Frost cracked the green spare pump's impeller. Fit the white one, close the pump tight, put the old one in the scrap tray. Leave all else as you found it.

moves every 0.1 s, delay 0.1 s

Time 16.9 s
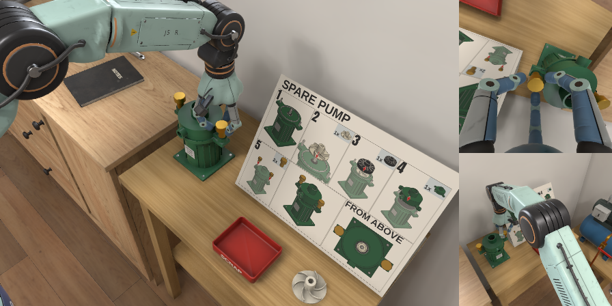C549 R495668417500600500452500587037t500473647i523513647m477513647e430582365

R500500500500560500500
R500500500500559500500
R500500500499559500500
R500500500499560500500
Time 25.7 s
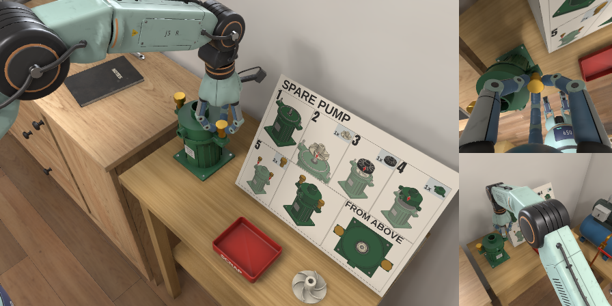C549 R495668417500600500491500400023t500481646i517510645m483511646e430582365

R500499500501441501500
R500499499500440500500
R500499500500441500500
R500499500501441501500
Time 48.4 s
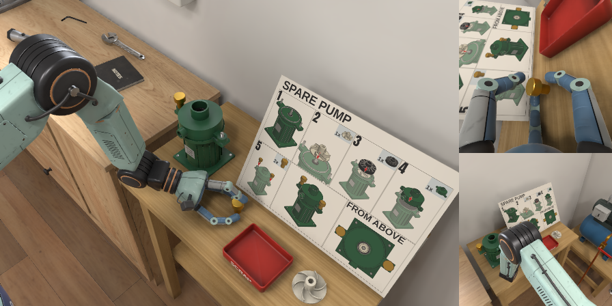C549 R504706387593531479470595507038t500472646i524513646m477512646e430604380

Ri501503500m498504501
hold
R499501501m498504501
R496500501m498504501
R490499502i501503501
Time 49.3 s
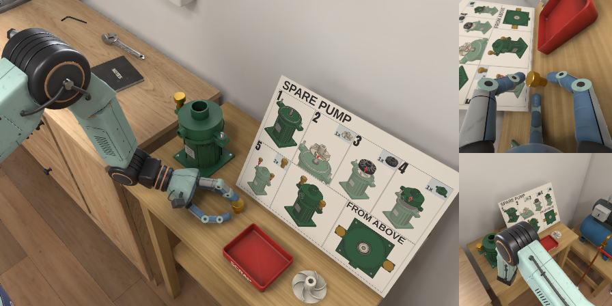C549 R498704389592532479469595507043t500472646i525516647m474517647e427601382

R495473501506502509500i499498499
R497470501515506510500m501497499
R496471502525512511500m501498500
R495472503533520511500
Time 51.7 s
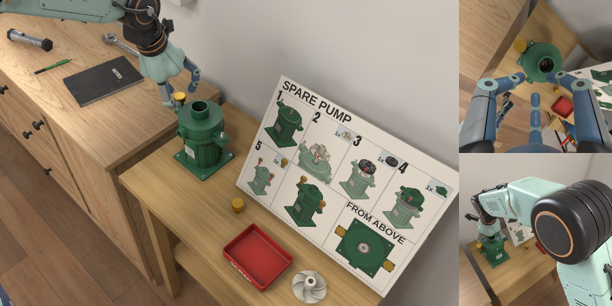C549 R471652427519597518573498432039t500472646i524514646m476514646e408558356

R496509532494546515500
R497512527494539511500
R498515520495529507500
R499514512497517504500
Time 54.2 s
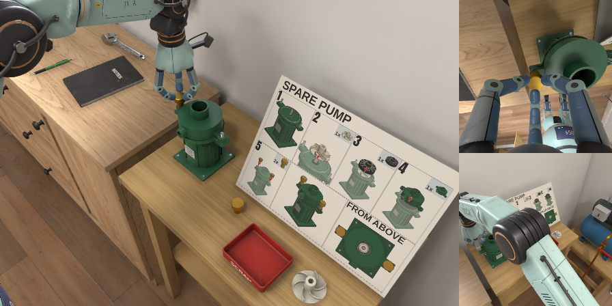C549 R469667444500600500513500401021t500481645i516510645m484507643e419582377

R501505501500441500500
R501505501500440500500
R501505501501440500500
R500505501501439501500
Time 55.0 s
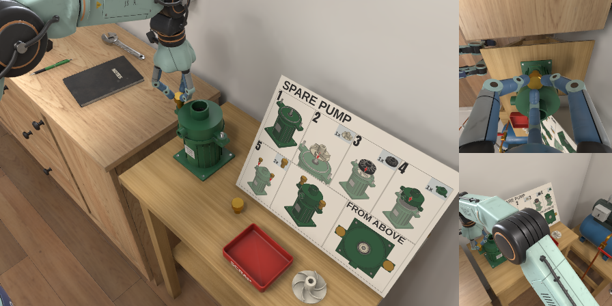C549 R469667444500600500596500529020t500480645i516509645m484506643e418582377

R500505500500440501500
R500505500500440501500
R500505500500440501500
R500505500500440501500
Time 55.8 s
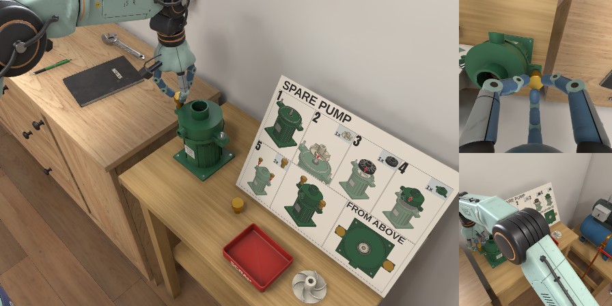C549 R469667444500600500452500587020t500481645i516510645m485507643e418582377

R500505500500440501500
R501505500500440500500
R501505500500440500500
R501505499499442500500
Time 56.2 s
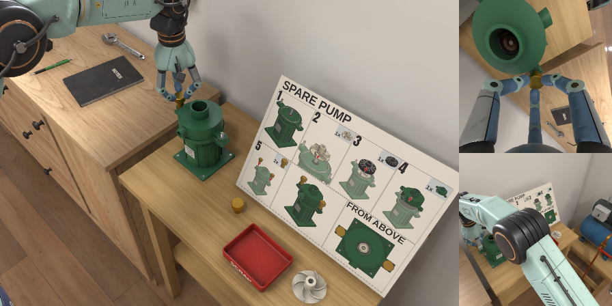C549 R469667444500600501401500517020t500481645i517510645m485507643e419582377

R501505499499449500500i497498499m501500501
R501505500500469500500t500501500i499499500m501500500
R501505500500489500500t500499500i501500500m500501500
Rt500496500i503501500m498502500
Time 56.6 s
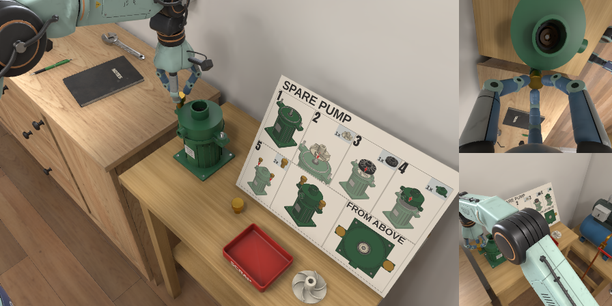C549 R469667444500600501413500450021t500481645i516511645m485507643e418582377

Ri504501500m497502500
Rt500497500
hold
R500501500500503500500m499501501
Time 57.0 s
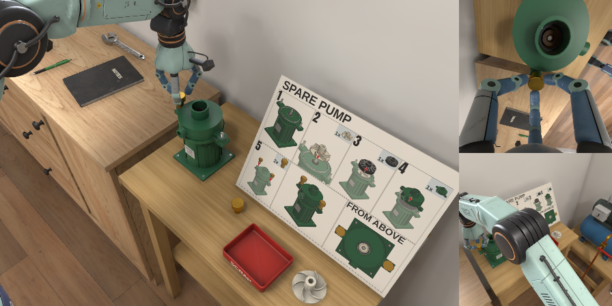C549 R469667444500600500414500449027t500477645i520512645m483509643e419582377

R500500500500521500500
R501500500499542500500m500500501
R501500499499553500500
R500500500500558499500
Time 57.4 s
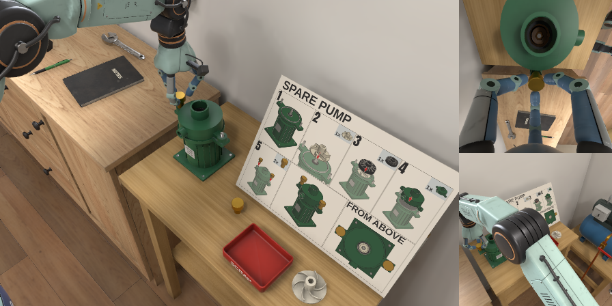C549 R469668444500600500402500478029t500477645i520512645m481510644e419583377

R500500500500559499500m501499500
R500500500499560500500
R500500500499560500500
R500500500500560500500m501499499
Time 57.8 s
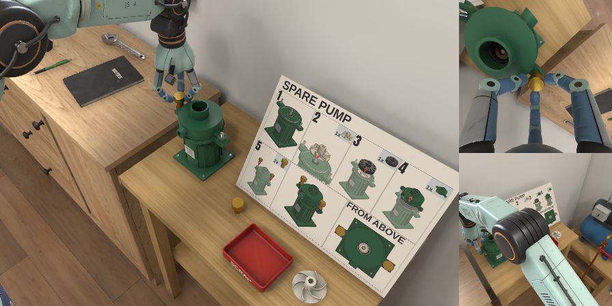C549 R469668444500600500421500561029t500477645i521512645m481510644e419583377

R500500500500560499500
R500500500500559499500
R499500500500559500500
R500500500500559500500
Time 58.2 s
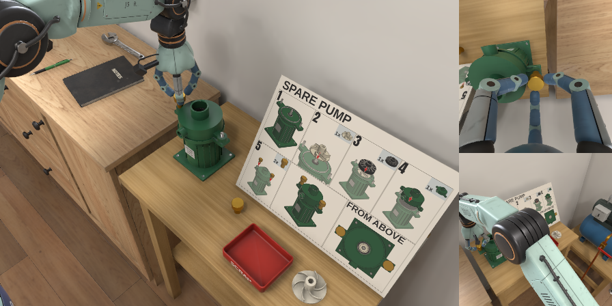C549 R469668444501600500498500600029t500477645i521512645m482509644e419582377

R500500500499559500500
R500501500500559500500
R500501500500560500500
R500500500500560500500
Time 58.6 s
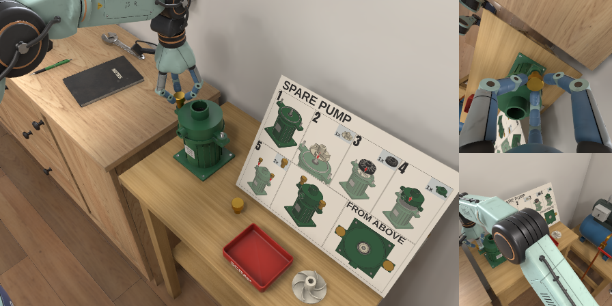C549 R469668444500600500576500565029t500477645i521512645m481510644e419583377

R500500500500559499500
R500500500499559499500m501499500
R500500500500559500500
R500500501500560500500
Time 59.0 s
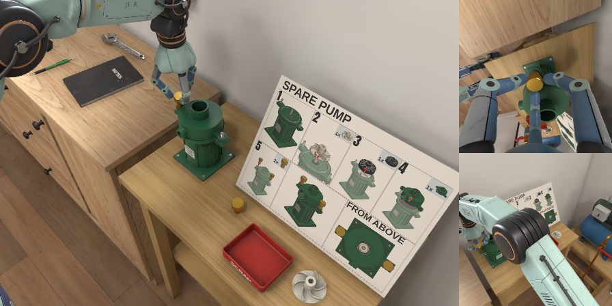C549 R469668444500600500598500481030t500476645i521512645m481510644e419583377

R500500500500559499500
R499500500499558499500m502498500
R499500501500557500500
R500501501500551500500t500502501i498498501m497502502
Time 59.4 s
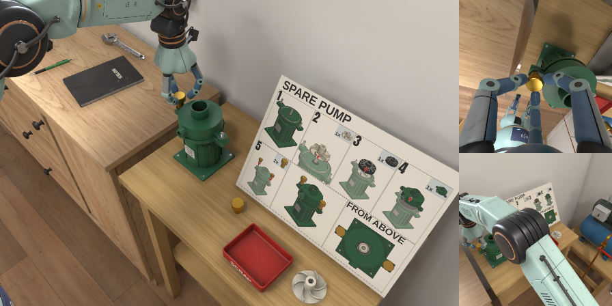C549 R469668443500600500547500412030t500477645i521512645m481511644e419582377

R501501500500531500500m496502502
Rt500502501i498498501
Rt500503500i496498500
Rt500506498i491495496m510494496
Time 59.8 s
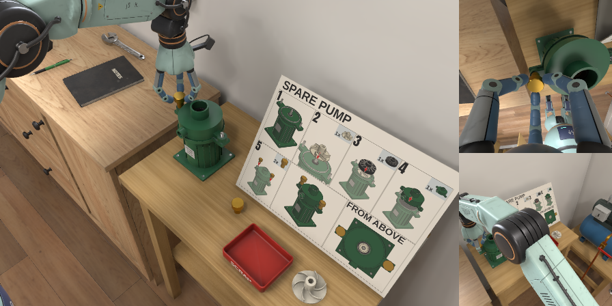C549 R469668444500600500501500400030t500478646i519511647m478512647e419583377

Rt500512494i483491491m519490491
R499500500500497500500t500508496i489493494m512493495
R499500500500479500500t500510496i487492493m513493494
R500500500500458500500t500512495i484491492m515491493
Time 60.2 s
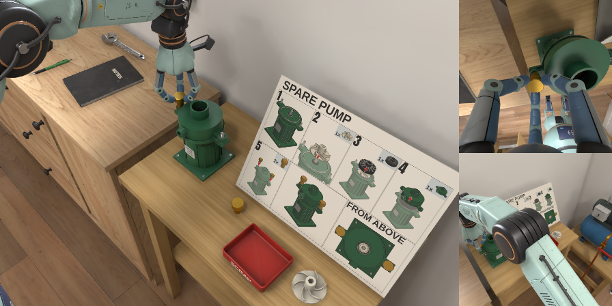C549 R469668444500600500502500400024t500480645i517510646m481511645e419583377

R500500500500446500500t500514494i482489490m518490491
R500500500500441500500t500516492i480488488m520489489
R500500500500440501500t500518491i478487486m522488487
R500500500501441501500t500519490i477486485m523487486
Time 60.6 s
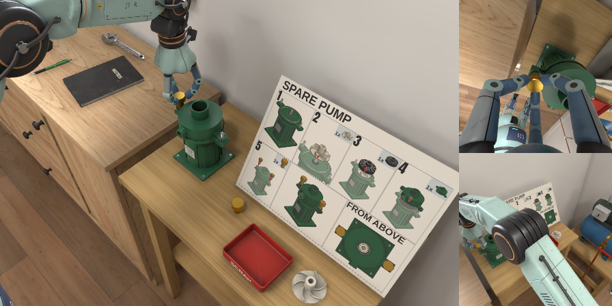C549 R469668444500600500569500428023t500480646i516509646m481510645e419583377

R500500499501441501500
R500499499500441500500
R501500499500440500500
R501500499500441500500
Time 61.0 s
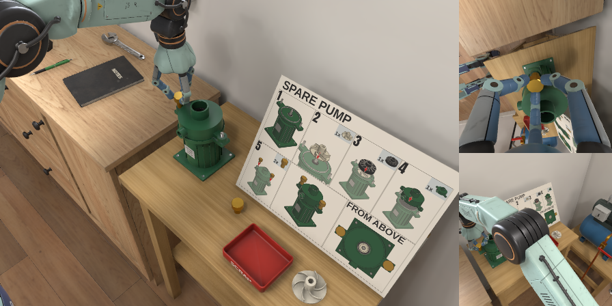C549 R469668444500600500600500508023t500480646i517508646m482510645e419583377

R501500499500440501500
R501500500500441501500
R501500500501440501500
R502500500501440500500
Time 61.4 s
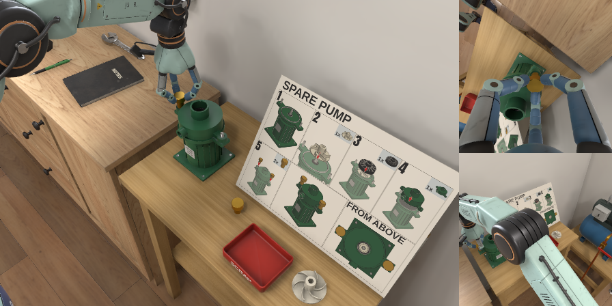C549 R469668444500600500557500582023t500480646i517508646m482510645e419583377

R502500500500441500500
R502500500500440500500
R502500501500440500500
R502500501501441500500m521486487
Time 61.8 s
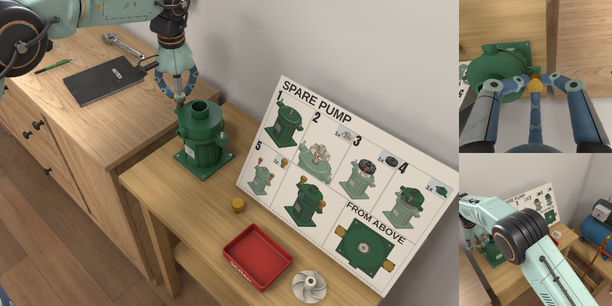C549 R469668443500600500471500596023t500480646i517508646m483510645e419582377

R501500501501440501500
R501500501500440501500
R501500501500440500500
R501500501501441500500
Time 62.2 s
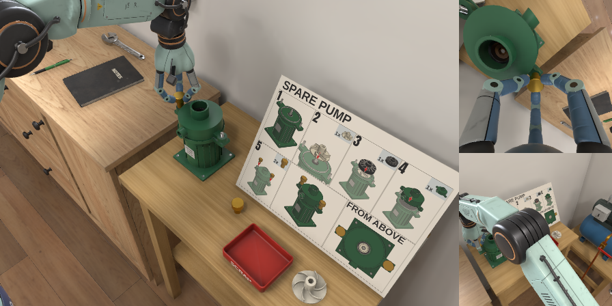C549 R469668443499600500407500538023t500481645i517508646m482510645e419583377

R501500501501444500500
R501500501500449500500t500515493i481490489m516488491
R500500501500469500500t500505498i493496497m506496497
R500499501500489500500t500499500i501500500m500501500
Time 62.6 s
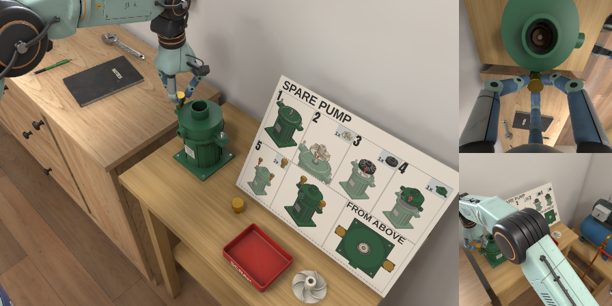C549 R469668443500600500410500457023t500481645i517509646m482510645e419582377

Rt500497500i503501500m498501500
Rt500497500i503501500m498501500
R500500501
hold
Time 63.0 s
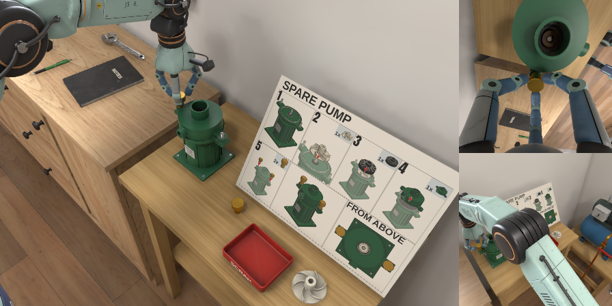C549 R469668444500600500414500449029t500478646i520511646m480512646e419582377

R500500500500503500500m501500500
R500500500500521500500
R500500500500542500500i501501500
R500500500500554500500t500498500i502502500m499500500
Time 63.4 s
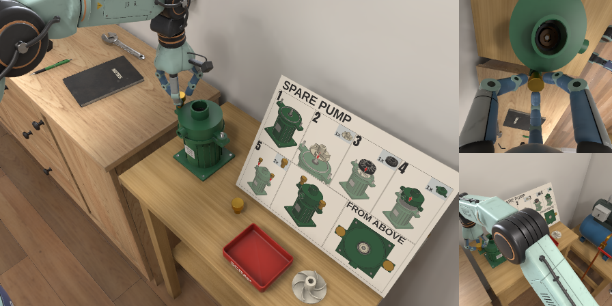C549 R469668444500600500408500460030t500477646i521511646m480512646e419583377

R500500500500558500500
R500500500500559499500m498501501
R500500500499559499500t500499501i501501500m498501501
R500500500499560500500t500499501
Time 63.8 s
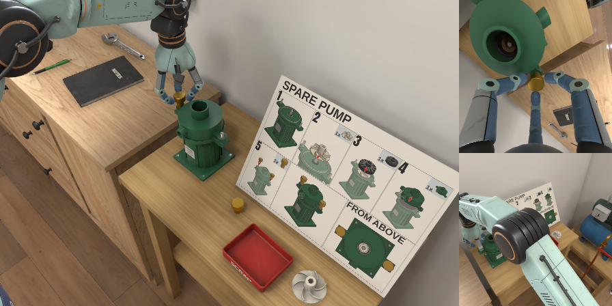C549 R469668444500600500409500542034t500475646i523512646m479512646e419582377

R500500500500560500500
R500500500500560500500t500499500
R500500500500559500500m499500500
R500500500500559500500
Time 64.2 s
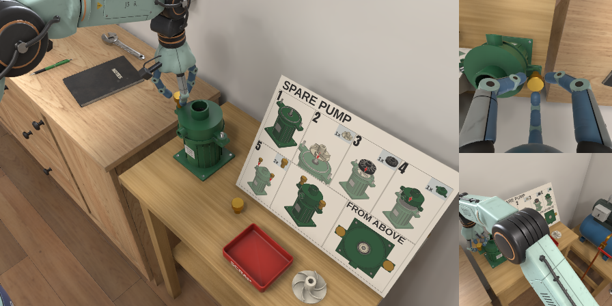C549 R469668444500600500476500597036t500474647i523513646m478513646e419582377

R500500500499560499500
R500500500499560500500
R500500500500559500500
R501500500500559499500
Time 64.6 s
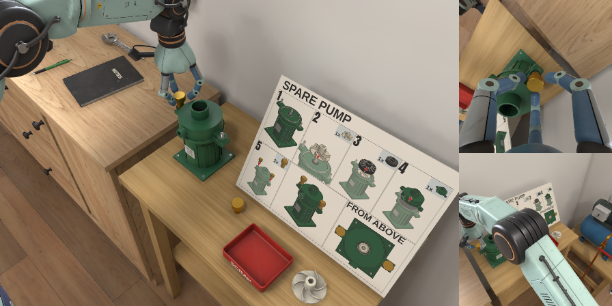C549 R469668444500600500561500579037t500473647i523513646m477513647e419583377

R500500500500560499500
R500500500500559500500
R500500500500559500500
R500500500499559500500
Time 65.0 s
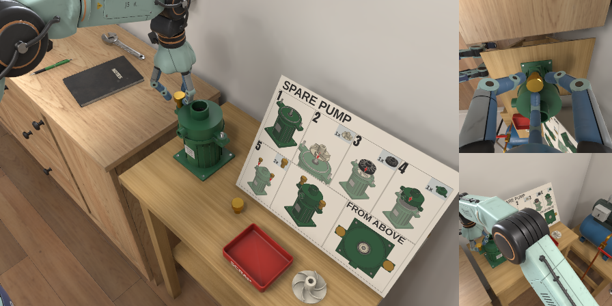C549 R469668444500600500600500503037t500473647i523513646m477513647e419582377

R500500500499560499500
R500500500500559499500
R500500500500559499500
R500500500500557500500
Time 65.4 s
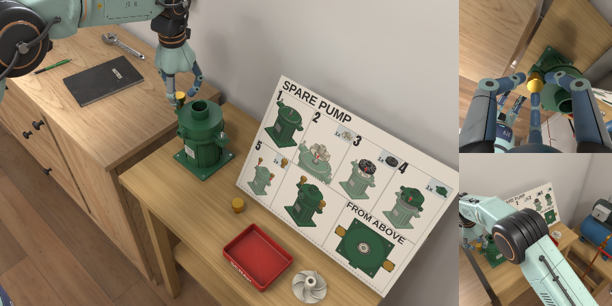C549 R469668444500600500565500424037t500473647i523513646m477513647e419583377

R500501500500551500500t500505500i496498500m504498500
R500501500500531500500
Rt500505500i496498500m504498500
Rt500505500i496498500m504498500
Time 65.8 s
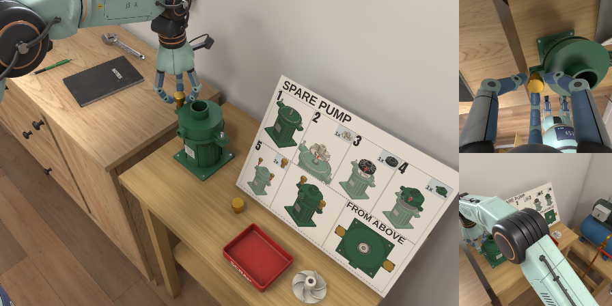C549 R469668444500600500502500400031t500477647i521512646m479512647e419583377

Rt500502499i498499499m503498499
Rt500507497i491495496m510494495
Rt500512494i484491491m517490490
Rt500514493i482490490m519489489
R500499500500497500500t500513494m518490490
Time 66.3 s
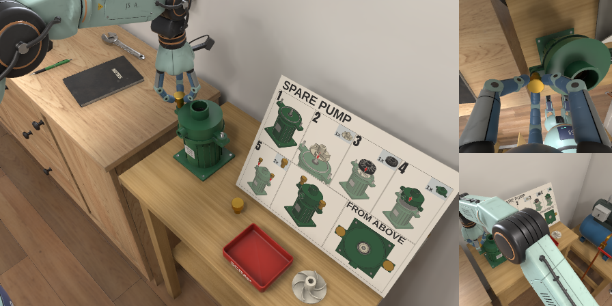C549 R469668444500600500501500400024t500481646i517510646m482510646e419583377

R500499500500479500500t500512494i484491491
R500499500500458500500
R500499500500446500500t500513493i483490490m520490489
R501499500500442500500t500515492i480488488m522488487
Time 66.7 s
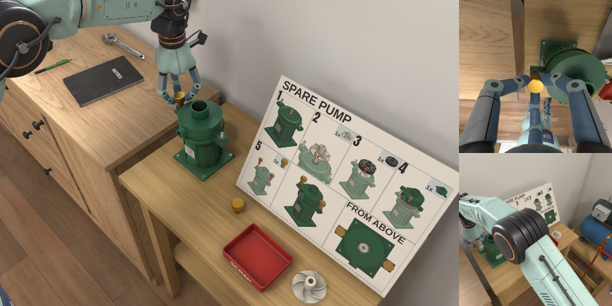C549 R469668444500600500542500409024t500481645i517510645m481510646e419583377

R501499500501441500500t500517491i478487486m525487485
R501499500501441501500t500518491i477487486m526487484
R501499500500441501500i478487486
R501499500500441500500
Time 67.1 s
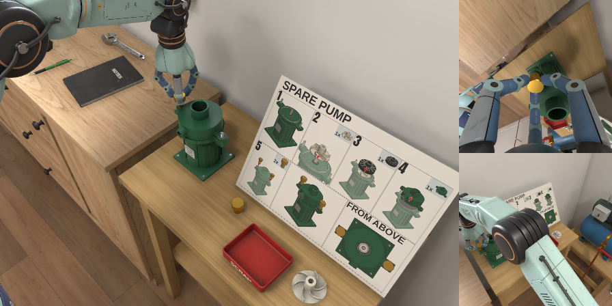C549 R469668444500600500597500475023t500481645i517509645m482509646e419583377

R501499500501441500500
R501499500501440501500
R501499500500440501500
R501499500500441500500
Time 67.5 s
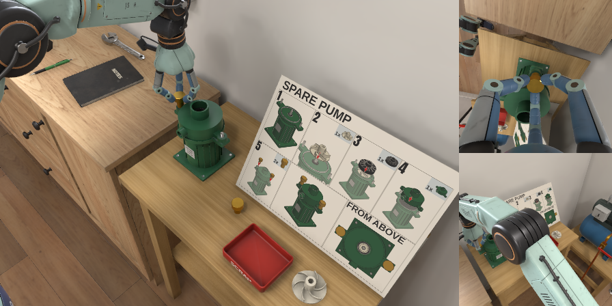C549 R469668444500600500580500560023t500480646i517509645m482509646e419583377

R501499500501440500500
R501499500501441501500
R501499501500441501500
R501500501500440500500
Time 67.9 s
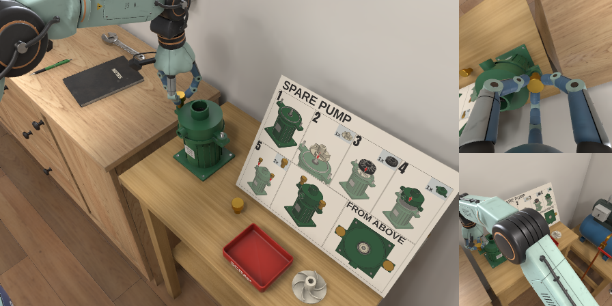C549 R469668443500600500505500600023t500481646i517509645m482510646e419582377

R501500501501440500500
R501499501501440501500
R501500501500441500500t500519490i476489485m524487485
R501500501500441500500
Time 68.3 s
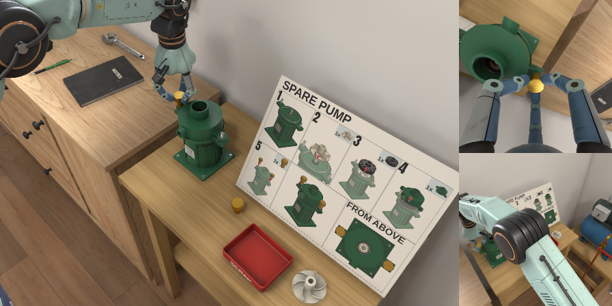C549 R469668444500600500425500566023t500481645i518509645m483510645e419583377

R500500501500440500500
R500500501501441501500
R500500501501443501500
R500500500500449500500t500514494i481491490m518490490
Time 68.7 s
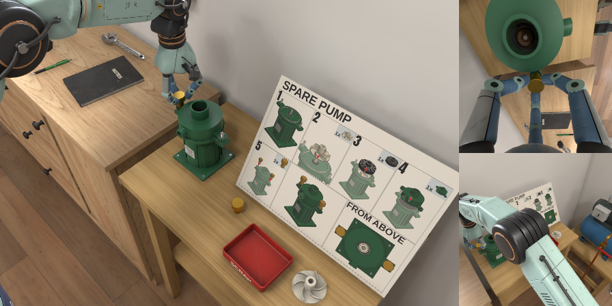C549 R469668444500600500401500484023t500481645i518509645m483510645e419583377

R500499500500469500500t500505498i493496497m507496497
R500499500500489500500t500499500i501500500m499500500
Rt500497500i503501500m498502500
Rt500497500i503501500m498502500
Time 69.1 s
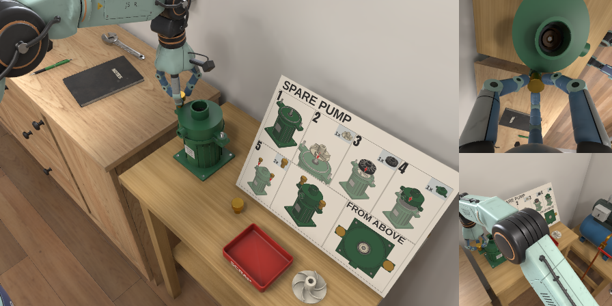C549 R469668444500600500414500448027t500479646i519510646m481511646e419583377

Rt500498500
Ri501501500
R500500500500504500500t500498500i501501500m498501500
R500500500500522500500t500497500i502502500
R500500500500541500500t500497501
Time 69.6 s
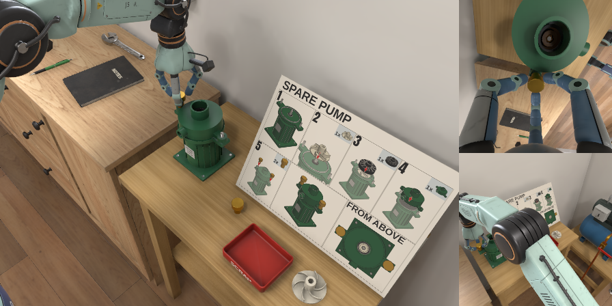C549 R469668444500600500413500451032t500477646i521511646m479513646e419582377

R500500500500554500500i501501501
R500500500500558500500
R500500500499559500500
R500500500499559500500
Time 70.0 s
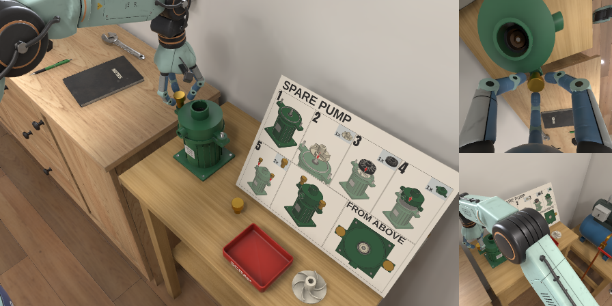C549 R469668444500600500402500521036t500474647i523513647m478513646e419582377

R500500500499559499500
R500499500500560499500
R500500500500559500500
R500500500500559500500
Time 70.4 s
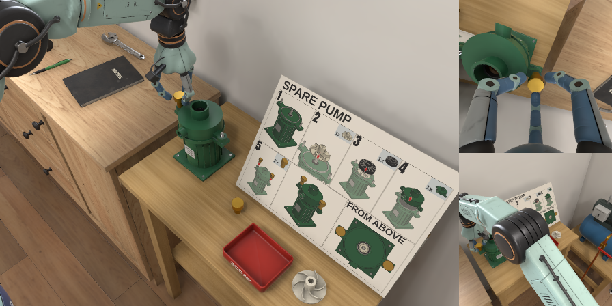C549 R469668444500600500455500589036t500474647i523513647m478513646e418582377

R500500500499559500500
R500500500499559500500m499500501
R500500500500560499500
R501500500500560499500
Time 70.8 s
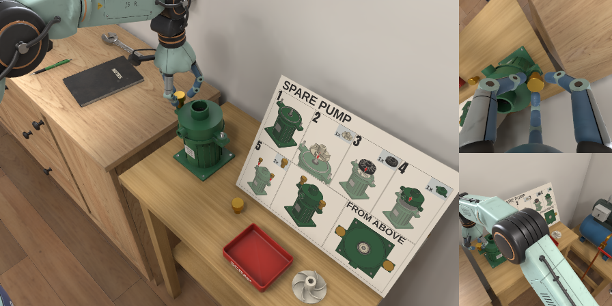C549 R469668444500600500541501591036t500474647i523513647m477513646e419583377

R500500500500560500500
R500500500500559500500
R500500500500559499500
R500500500500559499500
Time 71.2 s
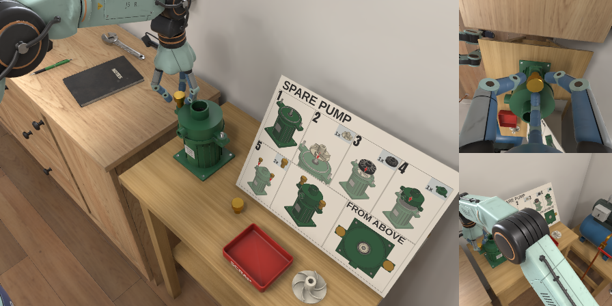C549 R469668444500600500597500525037t500474647i523513647m477513647e419582377

R500500500500560500500
R500500500500559500500
R500500500499560500500
R500500500499560500500
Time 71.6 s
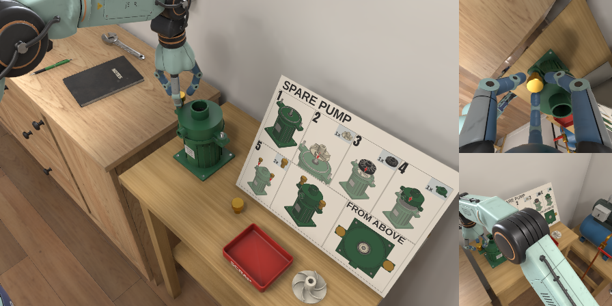C549 R469668444500600500581500441037t500474647i523513647m477513647e419582377

R500500500500556499500
R500501500500550499500t500505500i495498500m505497500
R500500500500531500500
Rt500505500i495497500m506497500
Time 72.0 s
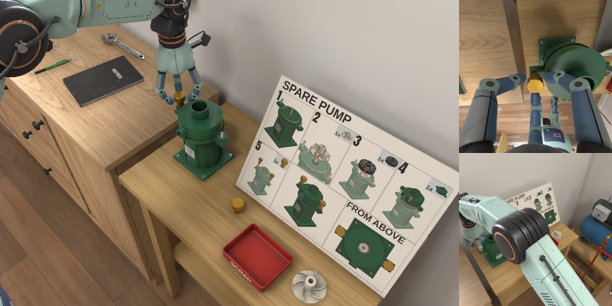C549 R469668444500600500511500401035t500475647i522512647m477513647e419582377

R500500500t500502499i497498498m504498498
Rt500508497i490494495m512493494
Rt500513494i483490491m518490490
R500500500500496500500t500514493i482490490m519489489
R500500500500478500500
